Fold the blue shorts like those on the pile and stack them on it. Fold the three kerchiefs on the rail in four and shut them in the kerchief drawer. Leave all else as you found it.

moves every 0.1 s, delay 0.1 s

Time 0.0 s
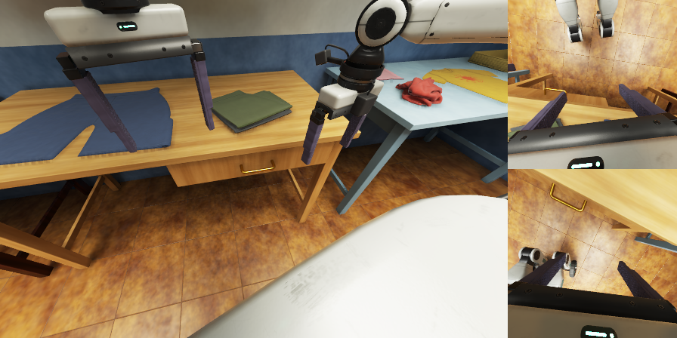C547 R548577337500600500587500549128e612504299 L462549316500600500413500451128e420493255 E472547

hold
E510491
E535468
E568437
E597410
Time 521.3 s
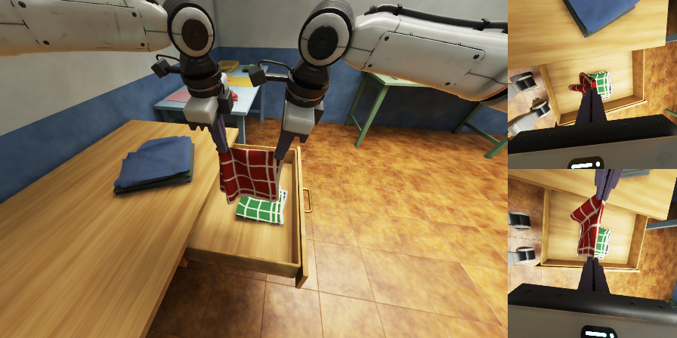C542 R517569342490595528515474595002e592517295 L479569348504597526515474595002e415501288 E500542

R512509531507501497500 L512509532508501498500e514506508
R511510532506501498500 L510510532507501499500e513509508
R508511532506501498500 L508512532506500499500e513511509
R507513532506501498500 L506513532507500499500
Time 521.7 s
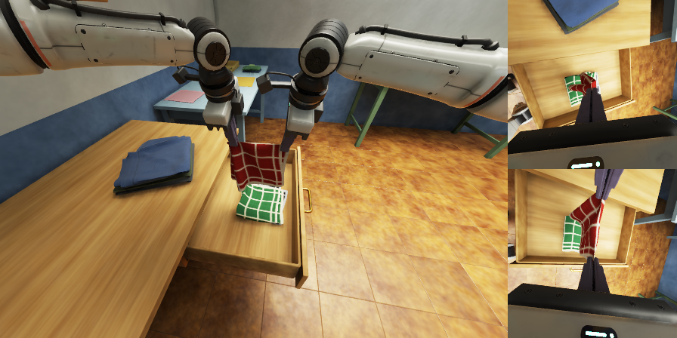C542 R522573356494593537515465592002e592520296 L484573362506594535515465592002e422504292 E500542

R505515531506500498500 L504515531507500499500
R504516530506500498500 L504516530506500499500
R504517529506501498500e491507505 L504517529506500499500
R503519528506501498500 L503519528506500499500
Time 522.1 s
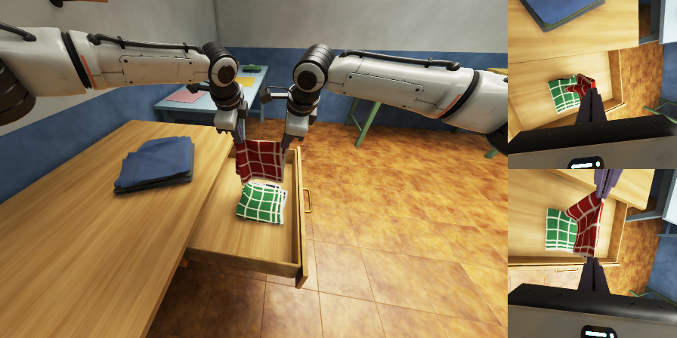C542 R524580370497590544515457589002e588524298 L487580376507590543515457589002e427511296 E500542

R503521525506501498500 L502521526506500499500
R503524523505500498500 L503524523505500499500e511516506
R503526520504500498500 L502527520504500499500e511516505
R502527516 L502527516503500499500
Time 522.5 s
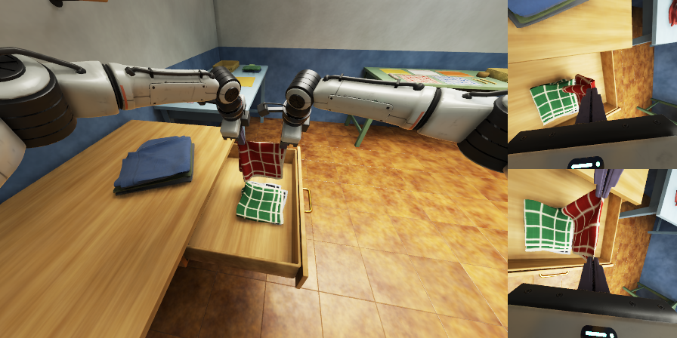C542 R525589381500586551514450585002e584528300 L488589388508587549514450585002e432519299 E500542

R501523512502501499500 L501523512
R501517508 L501516508502500500500
R500509503 L500508504
hold
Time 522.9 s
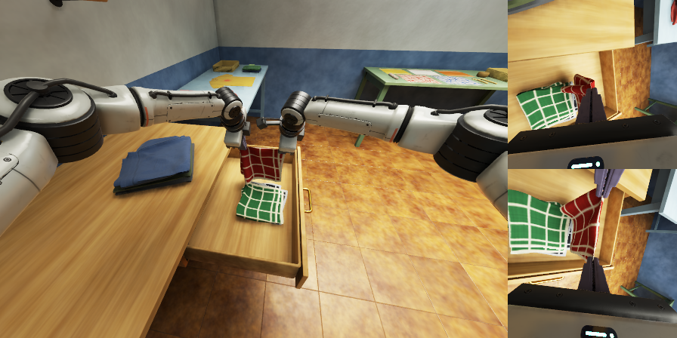C542 R526599387502585553514447584002e581534301 L488599393509585552514447584002e436526301 E500542

hold
hold
hold
hold
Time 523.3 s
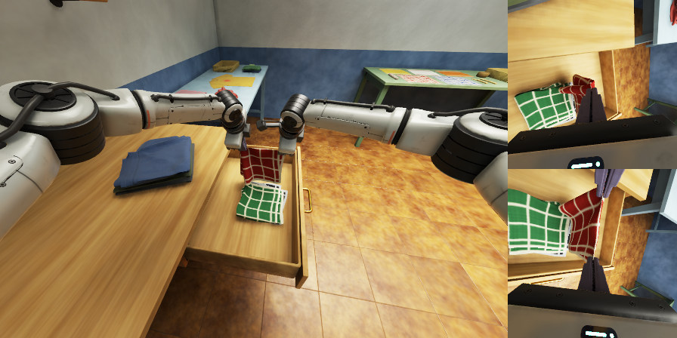C542 R526600387502585553514447584002e581534301 L488600393509585553514447584002e436526301 E500542

hold
hold
hold
L500500500
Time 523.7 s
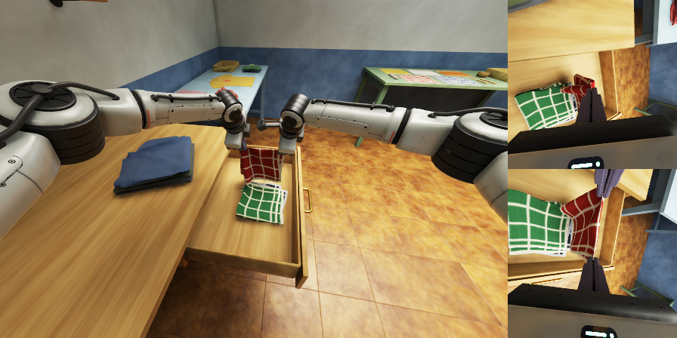C542 R526600387502585553514447584002e581534301 L488600393509585552514447584002e436526301 E500542

hold
hold
hold
hold
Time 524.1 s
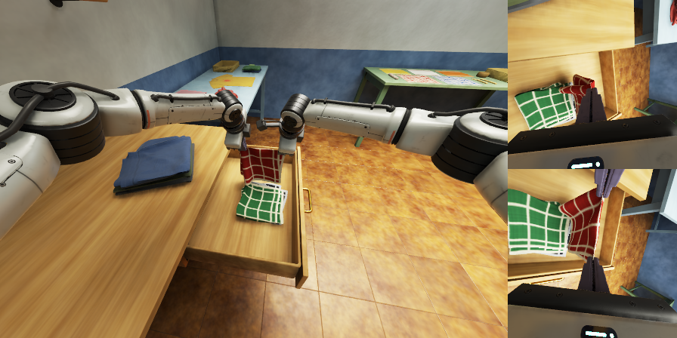C542 R526600387502585553514447584002e581534301 L488600393509585552514447584002e436526301 E500542

hold
hold
hold
hold
